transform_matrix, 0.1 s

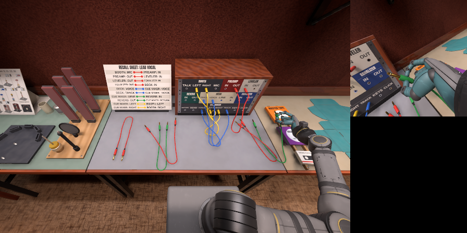R 495 -376 163, 68 63 -37, 67 -74 -1, 2, tips 14 28 91, 22 46 91, 5 38 53. Base. Head 0 49. Camera 17 157 711, 66 0 -75, 0 -100 0
matrix: 0.282 0.674 0.683 0.495 0.240 -0.738 0.630 -0.376 0.929 -0.014 -0.370 0.163; gripper: 0.002; thumb: 0.014 0.028 0.091; index: 0.022 0.046 0.091; middle: 0.005 0.038 0.053
base: 0.000 0.000 0.000
head: -0.001 0.851

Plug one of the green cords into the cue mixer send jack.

matrix: 0.101 0.724 0.682 0.469 0.088 -0.689 0.719 -0.374 0.991 -0.013 -0.133 0.228; gripper: 0.000; thumb: 0.017 0.038 0.085; index: 0.018 0.038 0.085; middle: 0.005 0.037 0.053
